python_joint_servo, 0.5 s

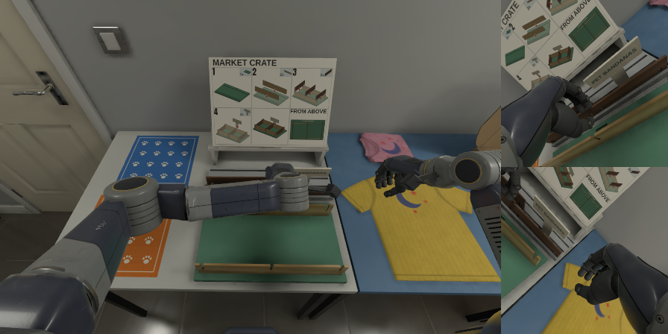R joints 83 53 -74 101 59 -72 -7, 473 -358 208, 0 0 -100, 97 24 0, 13, tips 15 33 124, 21 60 125, 4 61 125, -12 62 122, -28 63 109. L joints -3 60 -87 77 15 -81 82, 517 -95 143, 14 3 -99, -99 4 -14, 13, tips 15 -33 124, 24 -60 125, 6 -61 126, -10 -40 65, -22 -39 59. Torso joints 671. Base. Head 0 50. Camera 111 -1 728, 64 0 -77, 0 -100 0
right.servo_j([1.452, 0.929, -1.299, 1.766, 1.034, -1.265, -0.129])
right.gripper.move(0.013)
right.move_thumb(0.015, 0.033, 0.124)
right.move_index(0.021, 0.060, 0.125)
right.move_middle(0.004, 0.061, 0.125)
right.move_ring(-0.012, 0.062, 0.122)
right.move_little(-0.028, 0.063, 0.109)
left.servo_j([-0.049, 1.052, -1.512, 1.352, 0.269, -1.414, 1.439])
left.gripper.move(0.013)
left.move_thumb(0.015, -0.033, 0.124)
left.move_index(0.024, -0.060, 0.125)
left.move_middle(0.006, -0.061, 0.126)
left.move_ring(-0.010, -0.040, 0.065)
left.move_little(-0.022, -0.039, 0.059)
torso.move(0.671)
base.move(0.000, 0.000, 0.000)
head.move(0.001, 0.869)

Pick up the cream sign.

right.servo_j([1.452, 0.930, -1.298, 1.769, 1.034, -1.266, -0.126])
right.move_little(-0.027, 0.064, 0.109)
left.servo_j([-0.372, 1.207, -1.342, 0.825, 0.411, -1.234, 1.329])
left.move_thumb(0.015, -0.034, 0.125)
left.move_ring(-0.010, -0.040, 0.066)
left.move_little(-0.021, -0.039, 0.060)
